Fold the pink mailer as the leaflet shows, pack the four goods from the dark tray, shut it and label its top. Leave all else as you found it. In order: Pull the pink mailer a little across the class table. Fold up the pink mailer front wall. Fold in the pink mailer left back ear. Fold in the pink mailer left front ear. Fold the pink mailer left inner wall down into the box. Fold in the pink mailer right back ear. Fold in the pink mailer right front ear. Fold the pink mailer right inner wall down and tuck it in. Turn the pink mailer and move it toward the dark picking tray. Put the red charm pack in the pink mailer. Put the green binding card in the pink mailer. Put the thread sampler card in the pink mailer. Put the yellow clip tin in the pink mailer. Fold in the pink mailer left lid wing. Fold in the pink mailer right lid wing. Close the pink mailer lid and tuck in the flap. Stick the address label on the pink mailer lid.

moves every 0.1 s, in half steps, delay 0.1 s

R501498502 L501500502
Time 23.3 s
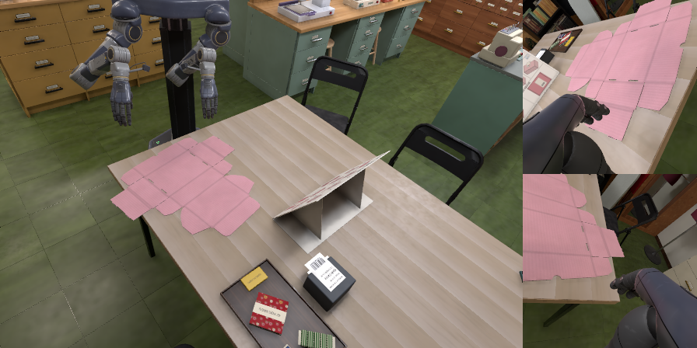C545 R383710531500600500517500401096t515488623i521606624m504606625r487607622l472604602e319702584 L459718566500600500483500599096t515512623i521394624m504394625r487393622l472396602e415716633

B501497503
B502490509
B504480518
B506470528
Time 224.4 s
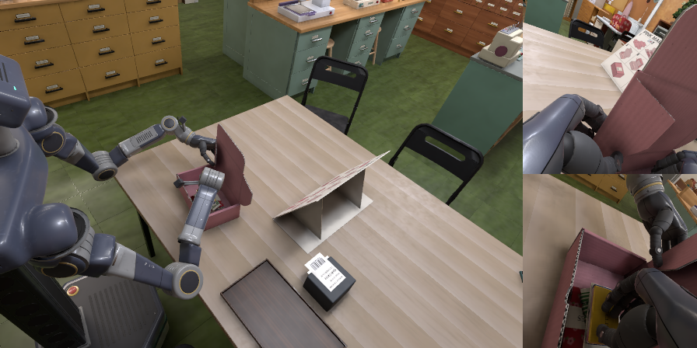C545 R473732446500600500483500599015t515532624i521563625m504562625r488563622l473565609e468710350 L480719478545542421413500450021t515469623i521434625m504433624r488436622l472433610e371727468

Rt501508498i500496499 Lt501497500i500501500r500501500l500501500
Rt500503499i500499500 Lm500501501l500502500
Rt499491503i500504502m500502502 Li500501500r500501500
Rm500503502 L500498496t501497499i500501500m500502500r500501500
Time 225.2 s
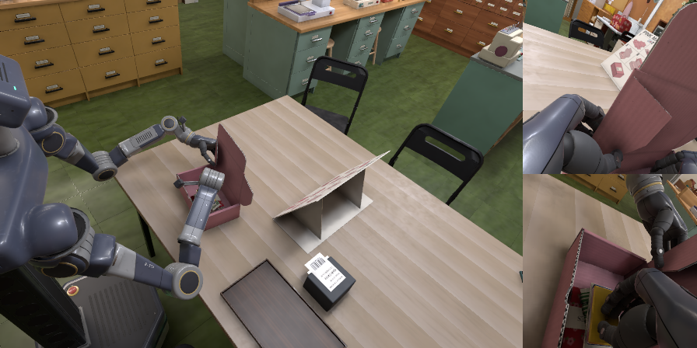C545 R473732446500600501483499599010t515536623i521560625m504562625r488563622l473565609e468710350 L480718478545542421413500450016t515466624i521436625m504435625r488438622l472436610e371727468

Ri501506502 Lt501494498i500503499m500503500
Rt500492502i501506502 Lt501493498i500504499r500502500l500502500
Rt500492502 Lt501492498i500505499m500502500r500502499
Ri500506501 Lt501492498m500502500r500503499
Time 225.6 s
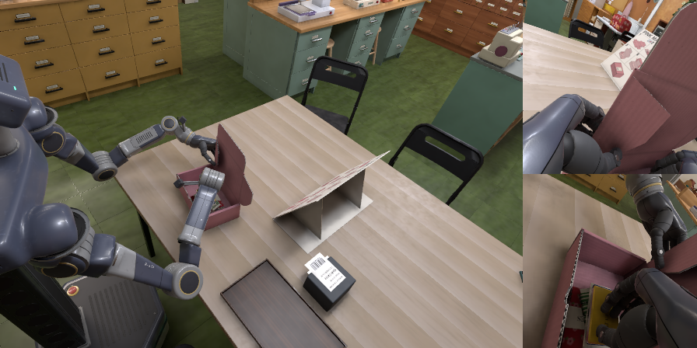C545 R473732446500600501483499599016t515531624i521562626m504563626r488563622l473565609e468710350 L480719478545542421413500450011t515464623i521438624m504438625r488439622l472438610e371727468

Lt501491497i500505499m500502499l500501500
Rm500502500 Lt501491497i500506498m500503499l500502500
Rt500495501 Lr500502499
Lt500494498r500502499
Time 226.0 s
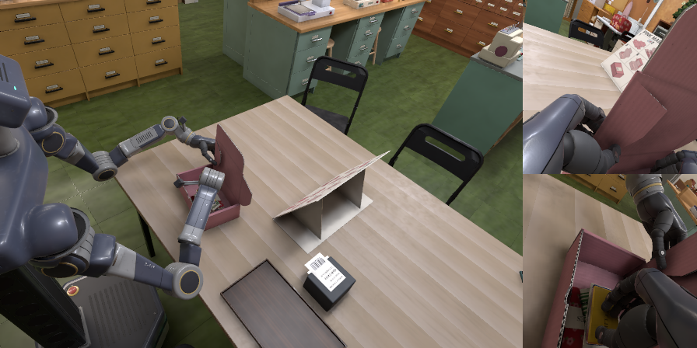C545 R473732446500600501483499599020t515530625i521565626m504564626r488563622l473565609e468710350 L480719477545542421413500450004t516460622i521441624m504440624r488441621l472440610e371727468

Rt500496500i500502500m499500500 Lt500496499i500503499
Ri500501500 Lt500499500i500501500m500499500r500500501l500499500
Rt499497500m500499500 L498500501t500501500i500499500r500499500l500498500
Rm500499500 L493500504i500498500m500498500r500498500
Ri500500501 L487500506t500499499i500499500m500499500r500499500
Rt500499501m500499500 L485498510t500499499i500499500m500499500r500499500l500498500
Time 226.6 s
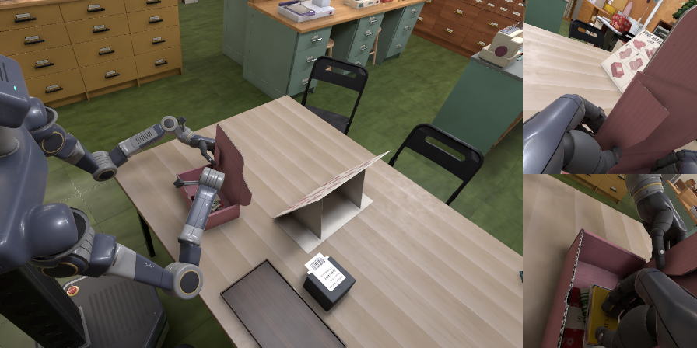C545 R473732446500600501483499599020t515529624i521564626m504564626r488563622l473565609e468710350 L480719478545542421413500450009t516463623i521439624m504439624r487440621l473439610e371727468

R500506496t500496501i500503500m500502500r500503500l500503500 L483498515t500504500i500496500m500495500r500495500l500494500
R500484496 L479498521t500516501i500487500m500490500r500488500l499485500
R503460487t500492500i500506499m500505500r500505500l500506500 L480498528t500512501i500491500r501490499l500492500
R512446462t500496500i500503500 L483498533t500520500i500488500m500489500r501489499l500489500
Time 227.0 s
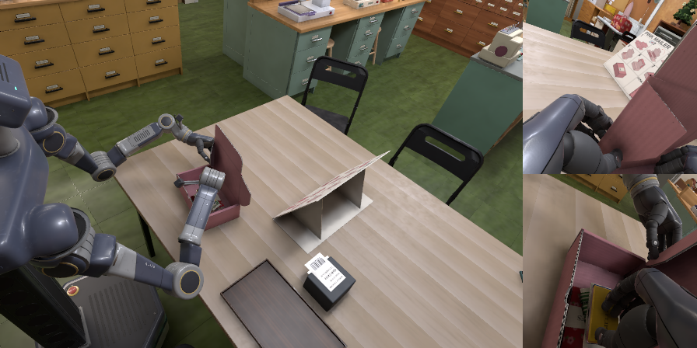C545 R473731446500600500483500599024t515527625i521566626m504565626r488565622l473567609e469709350 L476719481545542421413500450021t515469623i521433625m504433624r487433622l472432610e370727468

R524450432t500498499i500503500m500504500r500504500l500504500e512486458 L479494539t500511501i500495501m500493501r500493500l500493499
R535460413t500499500i500502500m500504500r500504500l500504500e507492443 L471478550t500506501m500496501
R538474411502504504500t500501500i500500499m500501500r500501500l500501500e497502441 L461470551504504500500t500489501i500506501m500506501r500507500l500506500
R537482426504512513500t500501500i500499500 L450482516515514499500t500485500i500512500m500512500r500512500l500513500
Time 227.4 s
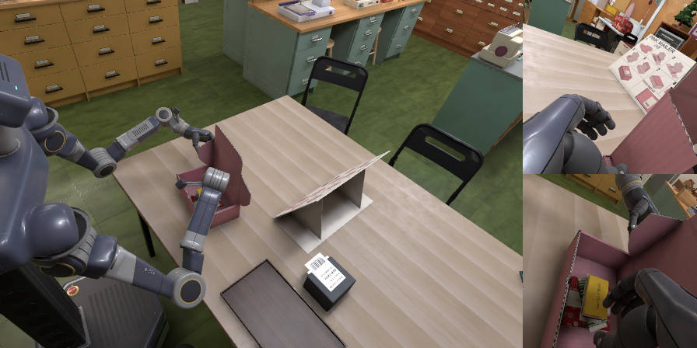C545 R478721433500600500483500599032t515523625i521570626m504569626r488570622l473572609e471707342 L471717491545542421413500450048t515486624i521422626m504423625r488422622l472421609e369725472

R534486438508520521500i500499500 L445498483523520497500t500486500i500513500m500512500r500512500l500513500
R534488443510522524500 L442502469528524497500t500496499i500503499m500501499r500506500l500506500e472504498
R534488443510522524500 L441502467529526499500i500502500m500501500r500501500
R534486443510524524500 L439502468526526498500t500499499i500503499m500501499r500502500l500501500
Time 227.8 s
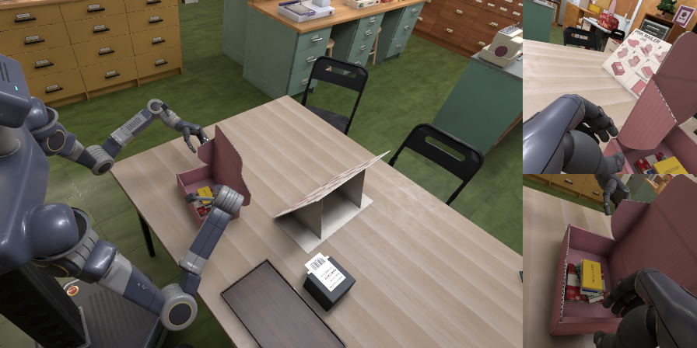C545 R486717419487599507497492600031t515524625i521569625m504569626r488570622l473572609e467710332 L459715491535554424408508463021t515471625i521435626m504434625r488435622l472434609e365725474

R533488445510524524500 L442502469526526498500t501490497i500508498m500505499
R533490454512524523500 L446502469528526497500t501482495i499511497m500506498
R533492463512524523500 L453502468528526497500t502481494i499510497m500506499r500501500l500501500
R535494476510522524500 L465502466526526498500t499506503i500497502m500501501
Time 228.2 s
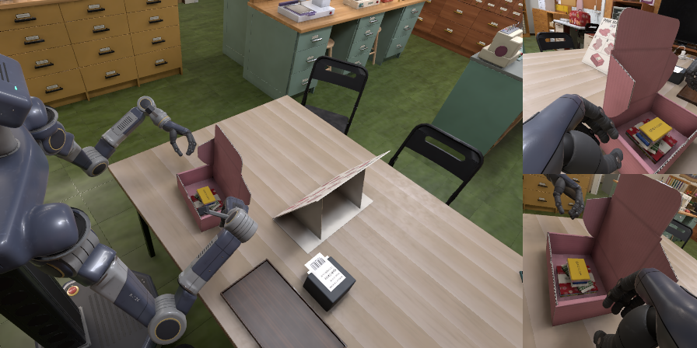C545 R493714407471594520517485597031t515524625i521569625m504569626r488570622l473572609e462714326 L446716484522569431403515484009t516463622i521441624m504437624r488436622l472434609e360726472

R536496487509522522500 L482500464526524498500t499507503i500496502
R539500498511524521500 L498500461526524498500t499512504i501494502
R541500506512524523500 L510502457528526497500
R540500509512524523500 L516502456528526497500
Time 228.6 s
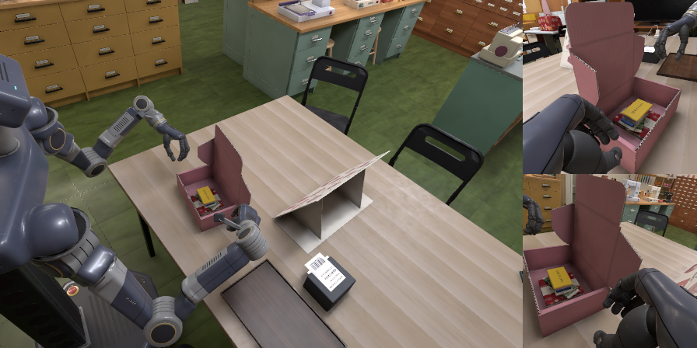C545 R501713405460585533537482591031t515524625i521569625m504569626r488570622l473572609e460715325 L441717477512582444402518506010t515465623i521440625m504438625r488437622l472435609e360726472

R538502510512524523500e504498504 L521500456526524498500
R537502511512524523500 L521500458526524498500
R538500512509524522500 L521500458528524497500
R538502514509524522500 L522502455528524497500
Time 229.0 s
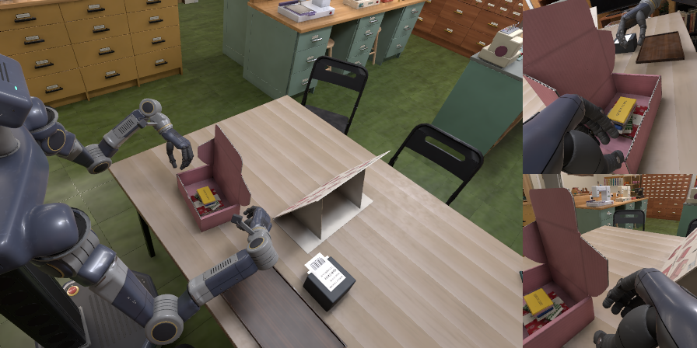C545 R510713408452573549556483581031t515524625i521569625m504569626r488570622l473572609e461715327 L445718468504592461405516528015t515468624i521438625m504438625r488437622l472435609e364724475

R539502516512524523500 L526504453528524497500e528480520
R536506522512524523500 L533504454526524498500
R532508529511524521500 L541506457525524496500
R528510533511524521500 L550510461527524495500
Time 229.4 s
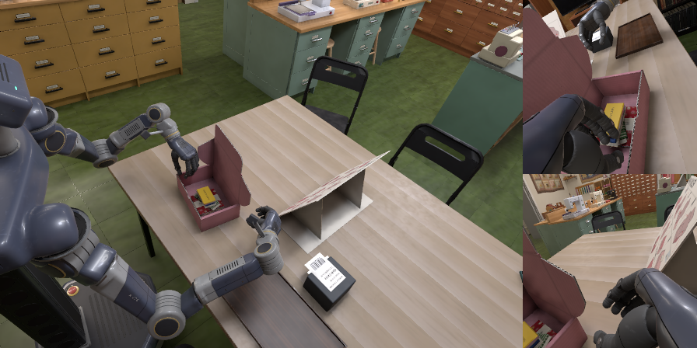C545 R519714412450560563573489568031t515524625i521569625m504569626r488570622l473572609e462715330 L452719459499598481413509548015t515468624i521438625m504438625r488437622l472435609e371719479

R520514539512522523500 L559516470525522496500
R509516554511522521500 L565534483517516498500
R496518567508518516500 L561546492510510497500
R474516573504510507500 L533542499
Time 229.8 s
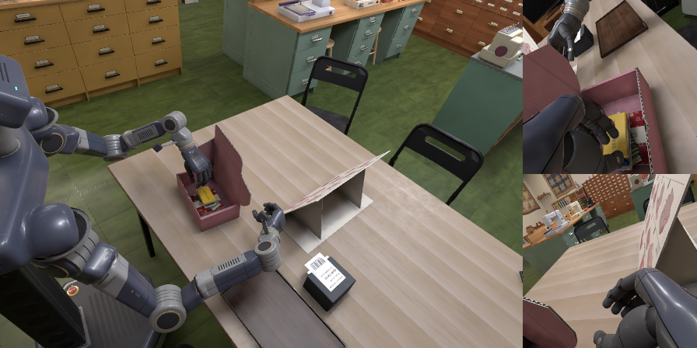C545 R524716422453545576584498554031t515524625i521569625m504569626r488570622l473572609e460718335 L465724453499600499422500563015t515468624i521438625m504438625r488437622l472435609e382713481

R462512566e488510517 L507532501
R473504536 L496526502
R491500509 L496520500
L497514499
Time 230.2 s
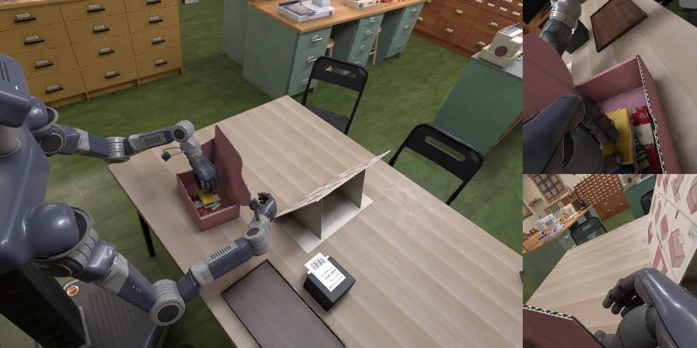C545 R519719435455543578587500550031t515524625i521569625m504569626r488570622l473572609e458720339 L470732453500600500424500564015t515468624i521438625m504438625r488437622l472435609e383715479

hold
Li499500500
hold
hold
R493498486t500499500i500501500m500502500r500501500l500501500 Lt500501501i500499501
